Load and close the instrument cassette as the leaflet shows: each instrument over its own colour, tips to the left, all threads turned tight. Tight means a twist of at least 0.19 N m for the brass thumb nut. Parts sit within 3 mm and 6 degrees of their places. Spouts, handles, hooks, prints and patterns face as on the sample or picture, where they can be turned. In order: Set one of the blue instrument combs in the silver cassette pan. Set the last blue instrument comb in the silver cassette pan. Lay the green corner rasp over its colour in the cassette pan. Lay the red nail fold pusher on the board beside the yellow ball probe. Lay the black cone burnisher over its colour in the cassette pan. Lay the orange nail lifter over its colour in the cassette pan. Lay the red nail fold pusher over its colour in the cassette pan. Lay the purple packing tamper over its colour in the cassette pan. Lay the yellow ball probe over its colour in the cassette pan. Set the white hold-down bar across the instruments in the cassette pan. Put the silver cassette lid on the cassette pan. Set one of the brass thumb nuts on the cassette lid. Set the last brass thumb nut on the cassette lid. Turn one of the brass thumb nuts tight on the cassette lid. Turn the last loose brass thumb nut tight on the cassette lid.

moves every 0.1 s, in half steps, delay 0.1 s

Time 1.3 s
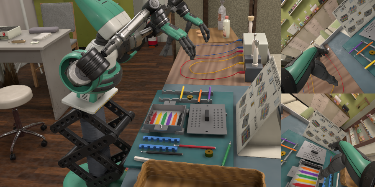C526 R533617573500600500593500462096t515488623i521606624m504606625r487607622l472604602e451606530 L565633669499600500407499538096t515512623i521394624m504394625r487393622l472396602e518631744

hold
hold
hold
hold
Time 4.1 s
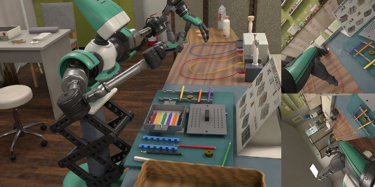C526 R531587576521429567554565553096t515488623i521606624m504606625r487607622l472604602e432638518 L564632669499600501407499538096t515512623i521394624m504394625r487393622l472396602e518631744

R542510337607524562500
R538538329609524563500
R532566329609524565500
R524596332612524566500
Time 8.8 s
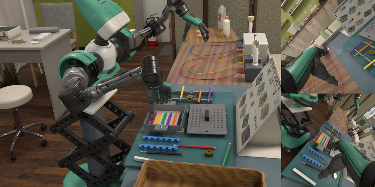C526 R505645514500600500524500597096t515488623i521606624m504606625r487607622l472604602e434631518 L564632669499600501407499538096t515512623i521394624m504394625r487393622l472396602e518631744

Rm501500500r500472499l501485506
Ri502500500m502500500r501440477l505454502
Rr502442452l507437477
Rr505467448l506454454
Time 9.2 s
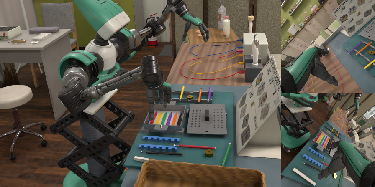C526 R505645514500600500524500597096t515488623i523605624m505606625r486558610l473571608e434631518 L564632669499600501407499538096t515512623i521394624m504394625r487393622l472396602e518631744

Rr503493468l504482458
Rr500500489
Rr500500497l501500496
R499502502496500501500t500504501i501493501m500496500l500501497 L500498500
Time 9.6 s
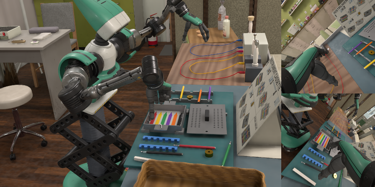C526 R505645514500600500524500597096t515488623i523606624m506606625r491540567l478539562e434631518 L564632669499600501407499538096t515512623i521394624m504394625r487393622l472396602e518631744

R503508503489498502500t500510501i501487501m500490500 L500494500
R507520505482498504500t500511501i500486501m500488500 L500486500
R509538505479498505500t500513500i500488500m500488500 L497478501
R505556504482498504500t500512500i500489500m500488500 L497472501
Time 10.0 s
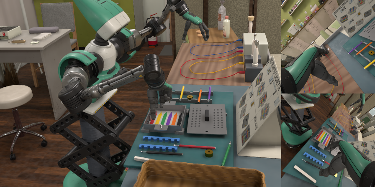C526 R506648514498600491524509597080t515498624i524591626m506595625r490540566l478540559e434631518 L564631669499600501408499538096t515512623i521394624m504394625r487393622l472396602e519631744

R503564503489498502500t500513500i500489500m500488500 L500464500
R501566503493498502500t500513500i500489500m500488500 L501456498
R500564500t500512500i500488500m500488500 L500452500
R500560500t500510500i500488500m500488500 L498448499
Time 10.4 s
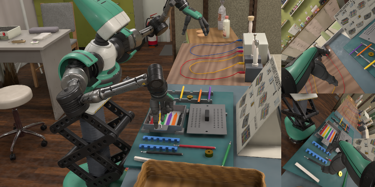C526 R506659515496599484522517596053t515512624i524579626m506582625r490540566l478540559e432634518 L564624669499600501407499538096t515512623i521394624m504394625r487393622l472396602e521629741

R500558500t500509500i500494500m501489500 L497446501
R500556500t500507500i500496500m501495500 L497444501e513470477
R498554499t500503500m500496500 L500444500e506464479
R498544499t500499500m500499500 L500444500e499458485
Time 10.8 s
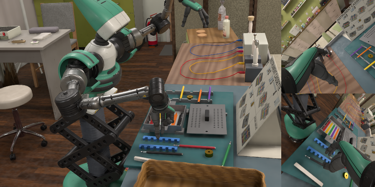C526 R507672514496599483522517596029t515524624i524568626m507569625r490540566l478540559e429638518 L564612669499600501408499538096t515512623i521394624m504394625r487393622l472396602e524624736

R497534501t500507499i499495499m500495499r500500498l501500499 L500446500e500460483
R499522502t500502500i500500499m500499500r499500500l501500500 L500448500e497462486
Ri500501500 L498452499e494460487
R500502500m500502500r500500501 L497458501e489464494
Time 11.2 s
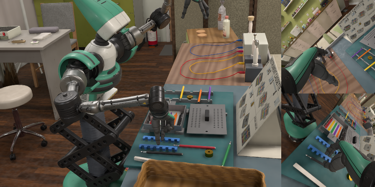C526 R506679515496599483522517596023t515528624i523566625m506566625r490540566l479540559e428640518 L564602668499600501407499538096t515512623i521394624m504394625r487393622l472396602e524616732

Rm500501500 L497464501e493470491
L500470500e495476492
L500480500e495484496
L500488500e496490499
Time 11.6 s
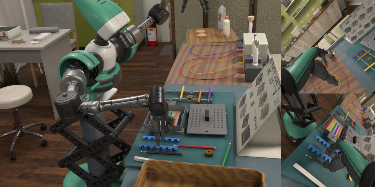C526 R506679514496599483522517596026t515527624i524568625m506567625r490540566l479540559e428640518 L564595669499600501407499538096t515512623i521394624m504394625r487393622l472396602e523610731

Le498494499
hold
hold
R500508500 L500500500
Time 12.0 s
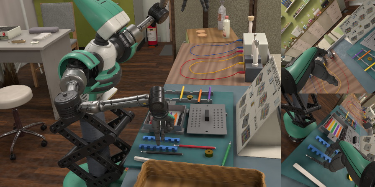C526 R506679515496599483522517596026t515527624i524568625m506567625r490540566l479540559e428639518 L564594669499600500407499538096t515512623i521394624m504394625r487393622l472396602e522608730

R500516500
R498522499
R498522499
R500518500
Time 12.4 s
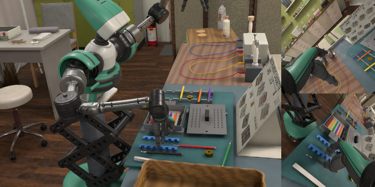C526 R506682514496599483522517596026t515527624i524568625m506567625r490540566l479540559e428640518 L564594669499600500407499538096t515512623i521394624m504394625r487393622l472396602e522608730

R500512500
R500508500
R500508500
R500508500500502500500
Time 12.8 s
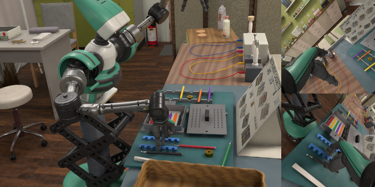C526 R506684515496599484522517596025t515527624i524567625m506567625r490540566l479540559e427641518 L564594669499600500407499538096t515512623i521394624m504394625r487393622l472396602e522608730

R500510500
R502510501
R501510503
R502510505498500499500i501503501m500502501
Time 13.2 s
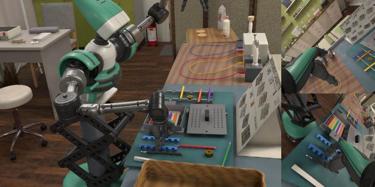C526 R507684515496599484523516596023t515527624i523565625m506566625r490540566l479540559e427641518 L564594669499600500407499538096t515512623i521394624m504394625r487393622l472396602e522608731

R502510505i501505501
R502510505i501507502
R502512505m500504502
R502514505i501509502m500505502
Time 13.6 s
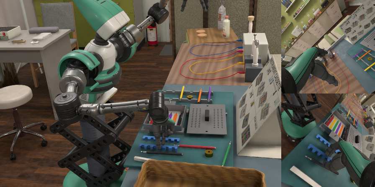C526 R507685516497599483523517596022t515526624i524563624m506565624r490540566l479540559e427641518 L564594669499600500407499538096t515512623i521394624m504394625r487393622l472396602e522608730

R501514504
R501510503i500501500m500501500
R501502504i499497500m500498499
R501502504
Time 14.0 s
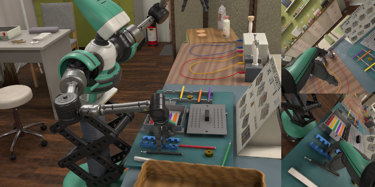C526 R507687517497599483523517596028t515526624i524570626m506569626r490540566l479540559e427642518 L564594668499600500407499538096t515512623i521394624m504394625r487393622l472396602e522608730

Ri499497500
Ri500498499
R500502500
hold
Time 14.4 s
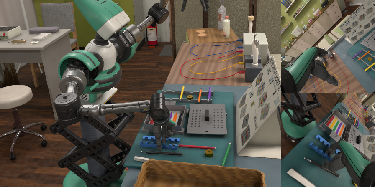C526 R507687518497599483523517596026t515526624i524567625m506568625r490540566l479540559e427642518 L564594669499600500407499538096t515512623i521394624m504394625r487393622l472396602e522608730

hold
hold
R501500503511504498500
R501498504521508495500t500503500i500498500m500497500e496496499
R501498504521510495500t500505500i500496500m500495500
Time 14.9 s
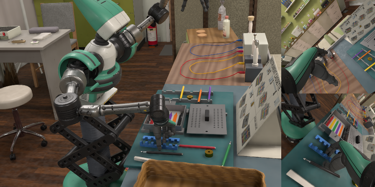C526 R508687518497599488525512596025t515526624i524566625m506567625r490540566l479540559e427642518 L564594669499600500407499538096t515512623i521394624m504394625r487393622l472396602e522608730

R501496503515508495500t500505500m500495500
Rt500505500i500496500m500495500
Rt500504500i500496500m500495500
Rt500504500m500495500
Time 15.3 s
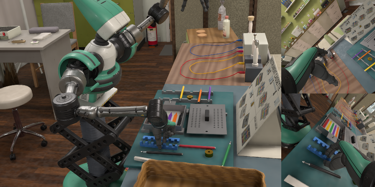C526 R508687519500600497529503596014t515532624i524562625m506561625r490540566l479540559e425641518 L564594669499600500407499538096t515512623i521394624m504394625r487393622l472396602e522608730

Rt500504500i500496500m500495500
Rt500505500i500496500m500495500
Rt499500500m500500499
Rt500502499i499500500m500498499
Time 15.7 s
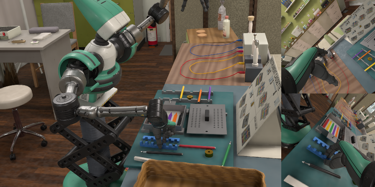C526 R508686519500600497529503596007t515535625i524558625m506557626r490540566l479540559e425641518 L564594669499600500407499538096t515512623i521394624m504394625r487393622l472396602e522608730

R500494500t501509497i499498499m500495498r500500499l500500499
R500484500t502516495i499495498m499492497r500500497l500500497
R499464502t502519493i499492497m499491496
R499446504t501517494r500500497
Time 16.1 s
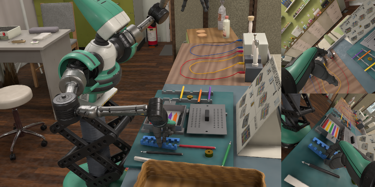C526 R508685519500600497529503596005t516537624i524558625m506556625r490540564l479540557e425641518 L564594669499600500407499538096t515512623i521394624m504394625r487393622l472396602e522608730

R503436516t501517494i498491497r500500497l501501498
R508438537r500500497l501501498
R515450565500498500500r500500497l500501498
R520468592500496500500r500500497l500500498
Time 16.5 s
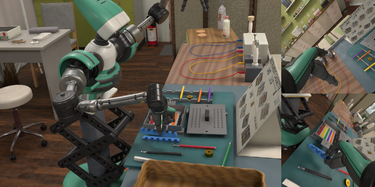C526 R509673524500600497529503596004t515537624i523558625m506555625r490540561l479540555e426639517 L564594669499600500407499538096t515512623i521394624m504394625r487393622l472396602e522608730

R526482611500496500500
R528492623502496501500r500501498l500501498e529496502
R527498625502496501500e533496503
R527500625502496501500e543498505
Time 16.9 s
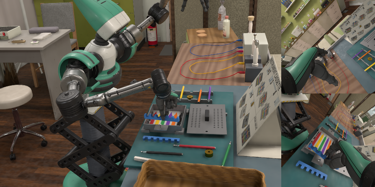C526 R513670543500600496527504596004t515537624i523558625m506555625r491540558l479541553e430639518 L564594669499600500407499538096t515512623i521394624m504394625r487393622l472396602e522608730

R525502620500496500500t501517494r499501499l500500499
R523506613501496498500
R521512595501496498500
R515522571m500493497r500501499
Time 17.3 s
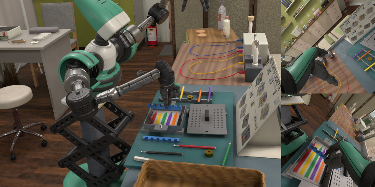C526 R519671570499600496523504597004t515537624i523558625m506555625r490541557l478541551e440639519 L564594669499600500407499538096t515512623i521394624m504394625r487393622l472396602e522608730

R509526546
R504522525
R502512511
hold
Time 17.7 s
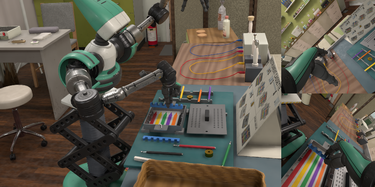C526 R520675578499600496523504597004t515537624i523558625m507555625r490542556l478541551e445641521 L564594669499600500407499538096t515512623i521394624m504394625r487393622l472396602e522608730

R500502500
hold
R500500500
Rt500516494r500501499
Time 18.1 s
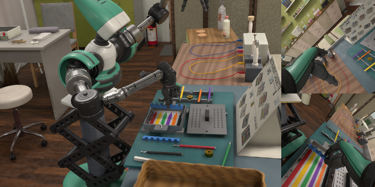C526 R521676578499600496523504597004t515537624i523558625m507555625r490542556l478541551e445641521 L564594669499600500407499538096t515512623i521394624m504394625r487393622l472396602e522608730

hold
hold
R500500500500496500500
R500500500500492500500
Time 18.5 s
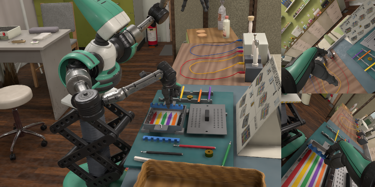C526 R521676578499600496523504597004t515537624i523557625m507555625r490543556l478541551e445641521 L564594669499600500407499538096t515512623i521394624m504394625r487393622l472396602e522608730

R503502499500486500500e508496503
R503504499501484498500
R503508499501488498500
R500512500500494500500
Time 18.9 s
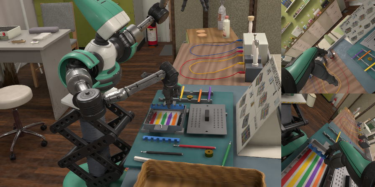C526 R521676578501600497514503599004t515537624i523557625m507555625r490543556l478541551e447641521 L564594669499600500407499538096t515512623i521394624m504394625r487393622l472396602e522608731

R500510500
R500510500
R500510500
R500512500
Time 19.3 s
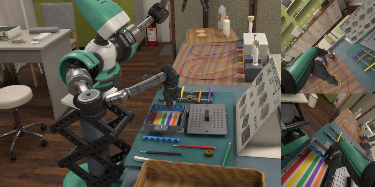C526 R521679578500600497512503599004t515537624i523557625m507555625r490543556l478541551e447642522 L564594669499600500407499538096t515512623i521394624m504394625r487393622l472396602e522608731

R500512500
R500512500
R498510499
R498510499
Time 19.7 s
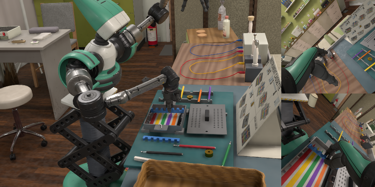C526 R522681578500600497512503599004t515537624i523557625m507555625r490543556l478541551e447643522 L564594669499600500407499538096t515512623i521394624m504394625r487393622l472396602e522608731

R500510500
R499510502
R500510500
R498512499
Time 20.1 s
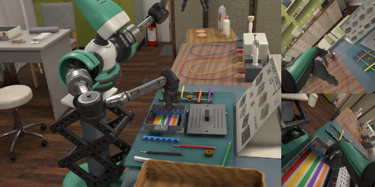C526 R521683578500600497512503599004t515537624i523557625m507555625r490543556l478541551e447644522 L564594669499600500407499538096t515512623i521394624m504394625r487393622l472396602e522608731

R500510500
hold
R500502500
hold
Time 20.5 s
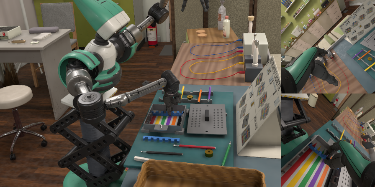C526 R521685578500600497512503599004t515537624i523557625m507556625r490543556l478541551e447644522 L564594669499600500407499538096t515512623i521394624m504394625r487393622l472396602e522608731

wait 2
R499500497t500508497i500496498m499496498
Rt500501500i500499500m500499500
R499500496t500499500i500501500m500501500
R498500495t500498500i499501500m500501500
R498500495503500499500t500498500i499502500m500502500
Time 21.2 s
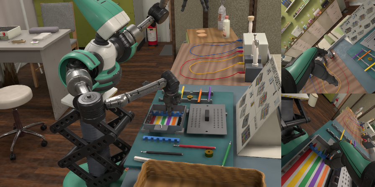C526 R521685578500600497512503599007t515536625i523559626m507557626r490543556l478541551e447644522 L564594669499600500407499538096t515512623i521394624m504394625r487393622l472396602e522608731

Rt500497500i500502499m500502499
R501500498500500500500t500497500i500502499m500502499
R500498500m500502499
Ri500501500
